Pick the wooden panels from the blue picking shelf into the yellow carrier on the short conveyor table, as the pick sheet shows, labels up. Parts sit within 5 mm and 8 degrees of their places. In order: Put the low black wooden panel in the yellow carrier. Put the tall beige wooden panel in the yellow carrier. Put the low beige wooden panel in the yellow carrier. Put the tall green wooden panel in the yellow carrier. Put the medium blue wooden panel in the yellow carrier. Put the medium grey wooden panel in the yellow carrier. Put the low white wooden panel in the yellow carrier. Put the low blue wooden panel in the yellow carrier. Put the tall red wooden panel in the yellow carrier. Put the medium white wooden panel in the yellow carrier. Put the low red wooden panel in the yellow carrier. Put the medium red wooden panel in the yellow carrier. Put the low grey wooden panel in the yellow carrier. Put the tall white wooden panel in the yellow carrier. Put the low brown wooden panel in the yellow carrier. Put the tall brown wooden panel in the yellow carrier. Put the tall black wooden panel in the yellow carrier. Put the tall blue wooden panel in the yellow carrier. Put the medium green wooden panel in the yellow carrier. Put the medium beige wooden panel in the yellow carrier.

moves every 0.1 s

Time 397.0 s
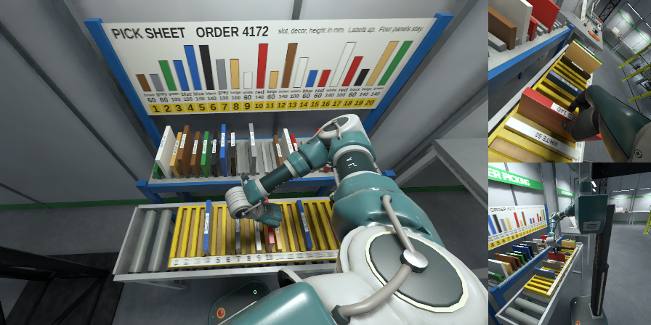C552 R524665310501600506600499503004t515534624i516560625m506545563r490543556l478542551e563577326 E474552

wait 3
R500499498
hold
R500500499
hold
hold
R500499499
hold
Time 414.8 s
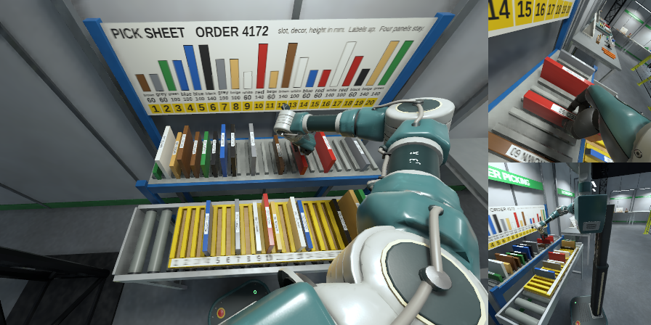C552 R562644378498598517600501505002t515536624i515561625m507544567r491540559l479540554e588559317 E474552

R502493447498500499500m500500497r500501497l500500498
R502498444
R502499444498500499500m500500497l500501499
R502499443498500500500m500501498r499501499l500501499
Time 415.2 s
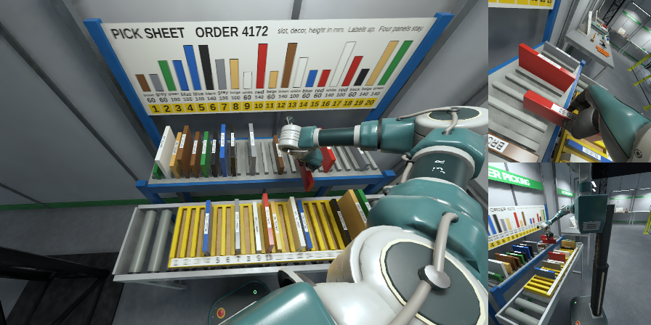C552 R563643356499599516600500505002t515536624i515561625m507544564r491541557l479540552e597558308 E474552

R502498443498500500500
R502498444498500500500
R502500444497500499500m500500499r500501499l500501499
R505506447
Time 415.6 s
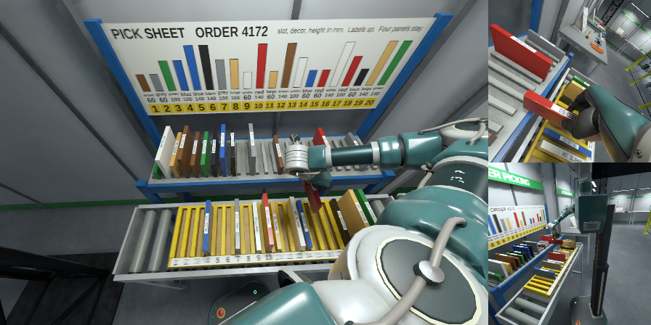C552 R564643334500599513600500505003t515536624i515561625m507545563r490542556l478541551e604558301 E474552

R509515451497500500500
R515528460497500500500
R517537469497500500500
R517541476
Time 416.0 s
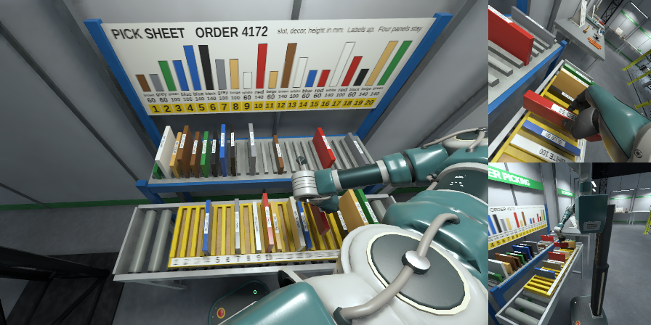C552 R570655319500600510600500505003t515536624i515561625m507545562r490542556l478542551e607559297 E474552

R513538480498500500500
R508533482
R504527485
R502520488
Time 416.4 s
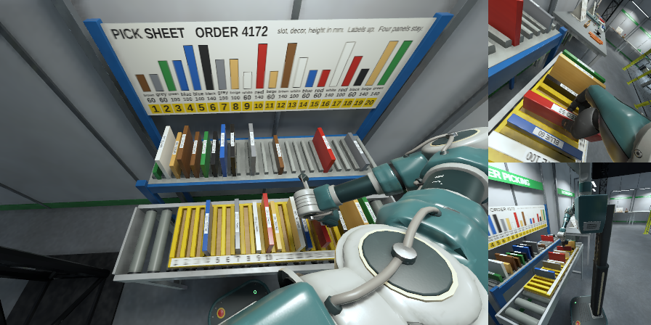C552 R574669313500600508600500505003t515536624i515561625m507545562r490542556l478542551e604564300 E474552

R500513491
R499506494
hold
hold
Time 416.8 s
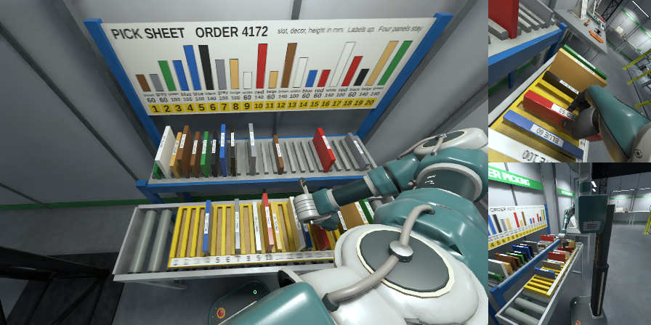C552 R574671311500600508600500505003t515536624i515561625m507545562r490542556l478542551e603566301 E474552

R500503499500500499500
R499507499500500498500e492505508
R499511499500500498500e490507510
R499512499
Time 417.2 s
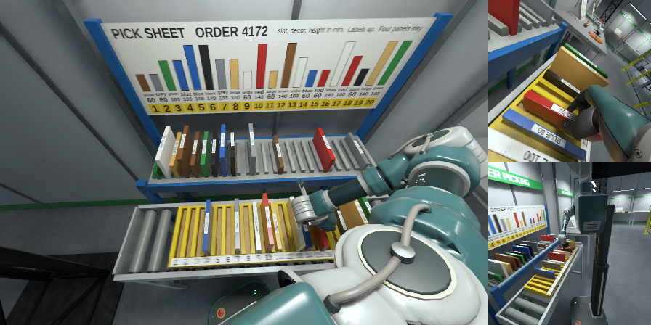C552 R574675311502600508600498505003t515536624i515561625m507545562r490542556l478542551e600567304 E474552

R500514499
R500513499
R499511504
R499507508
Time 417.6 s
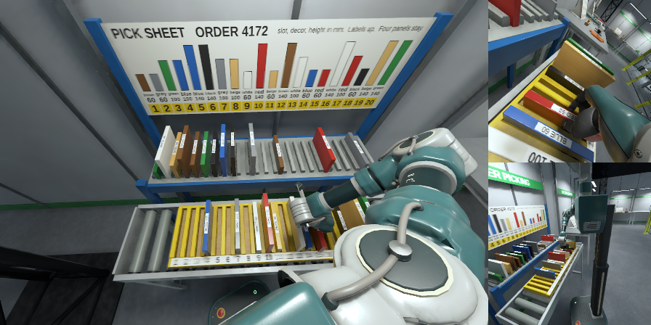C552 R574680313502600508600498505003t515536624i515561625m507545562r490542556l478542551e598570306 E474552

R499505511
R499503510
R499503504502500500500
R499504499504500500500
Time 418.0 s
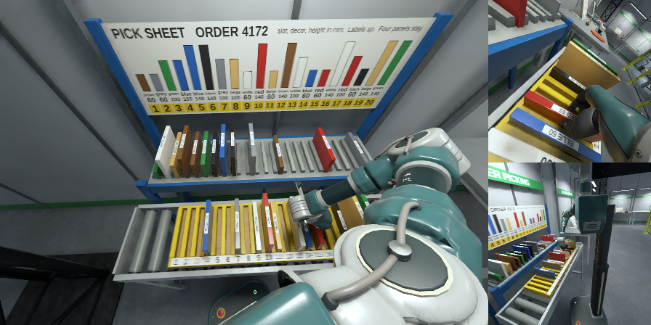C552 R574682316502600509600498505003t515536624i515562625m507545562r490542556l478542551e596571308 E474552

R500508496505500500500
R500509493505500500500
R500506494504500500500
hold
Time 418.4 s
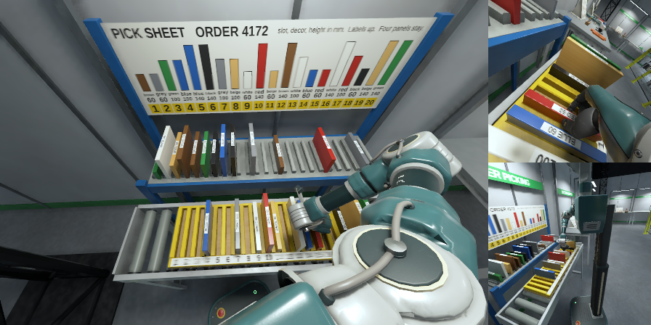C552 R574685314502599515600498504003t515536624i515561625m507545562r490542556l478542551e595574307 E474552

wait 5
R500500498
hold
hold
Rt502519493i504479492
Rt499500500i500499500
Rt500499500i500501500
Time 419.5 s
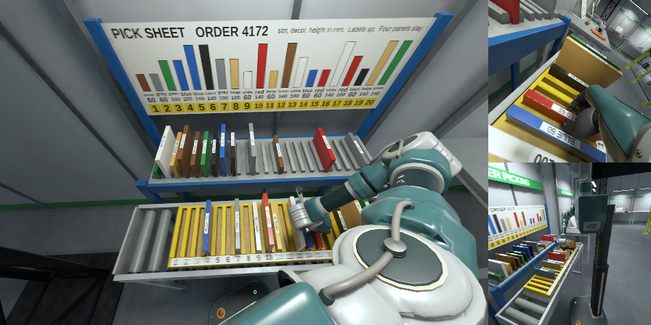C552 R574684314502599515600498504005t516534624i516562626m507545562r490542556l478542551e595574307 E474552

Rt500499500i499502500
Rt500499499i499502499
Rt500498500i500502500
Rt500493500i500505500m500499504r500500503l500499503
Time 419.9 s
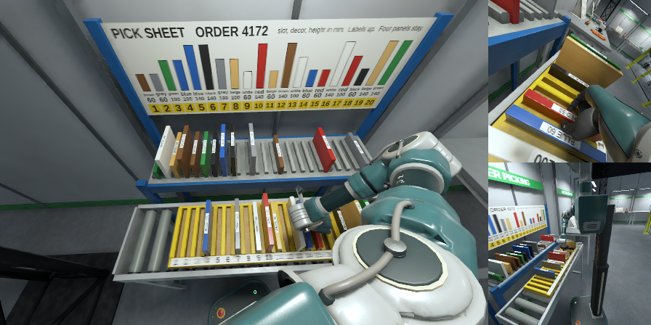C552 R574685313502599515600498504008t515531624i515565625m507545562r490542556l478542551e595574307 E474552

Rt500493500i500504500r500499504
Rt500495500i500501500m500499509r500497504l501498506
Rt500496500m500499507r500499505l500499503
Rt499497501i500499500m500500506
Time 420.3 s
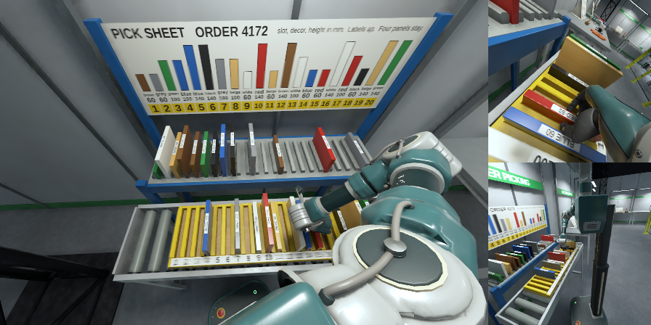C552 R574685314502599515600498504013t516527624i515567625m507543571r490540562l478540556e595574307 E474552

Rr500500504l500500502
R499491499t499497501m499500502r500500502
R499478499m499500502r500500502
R502464507t500499500r500500502l500500502
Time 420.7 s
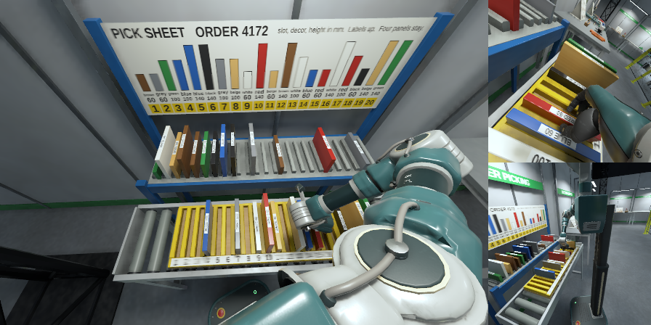C552 R574679313501599515600498505016t515525625i515567625m506543574r490540565l478540558e597572306 E474552

R505458520500500500500t500501500
R509456533
R510458539499500501500l501499501
R511458541499500501500
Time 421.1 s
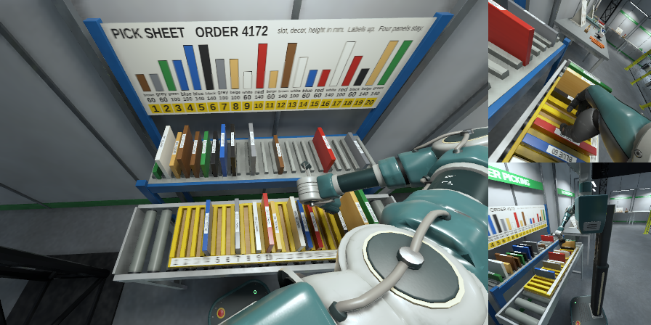C552 R577662327500599514600499505015t515526625i515567625m506543574r490540566l478539560e606561298 E474552

R510459542499500501500
R510459542
R510459541499500501500
R511460542
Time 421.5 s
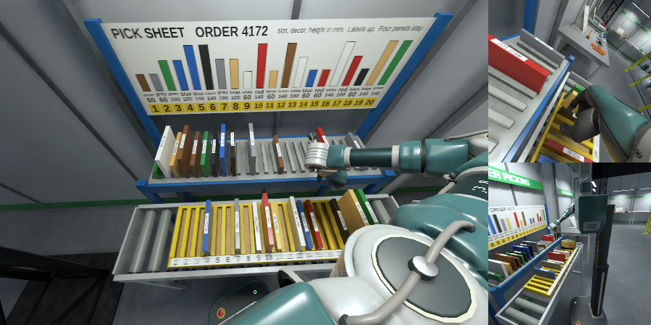C552 R582645344499599512600501505014t515526625i515567625m506543574r490540566l479539560e610556292 E474552

R511463544
R512472548500500500500
R513483552
R514493554e485500525
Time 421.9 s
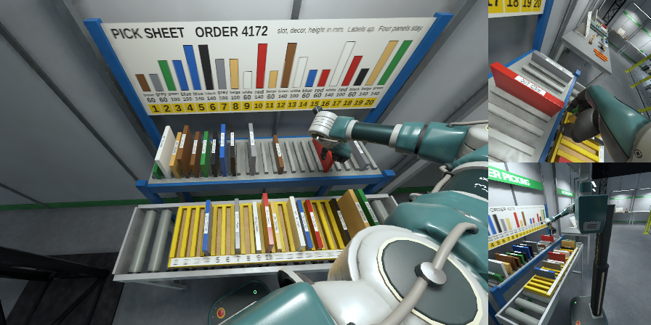C552 R587635365498599511600501505014t515526625i515568625m506543574r490540566l479539560e608555295 E474552

R514498553
R512500548
R510502540
R508503531
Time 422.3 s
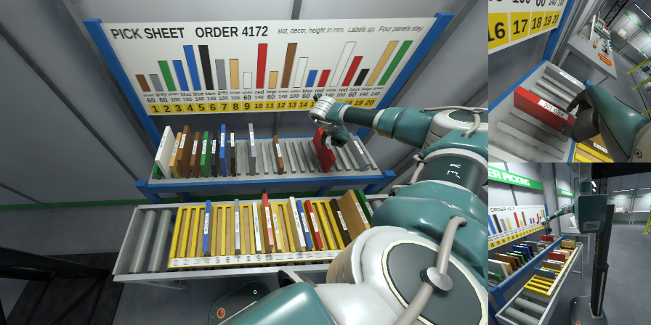C552 R592636383498599511600501505014t515526625i515568625m506543574r490540566l479539560e601556305 E474552

R506505522
R503508513
R501512505
R500514500
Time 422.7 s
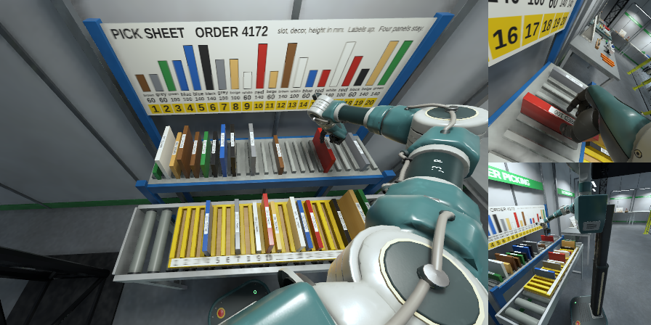C552 R593640389498599511600501505014t515526625i515568625m506543574r490540566l479539560e596558310 E474552

R500514498500500500500
R500512498
R499508498
R499504498
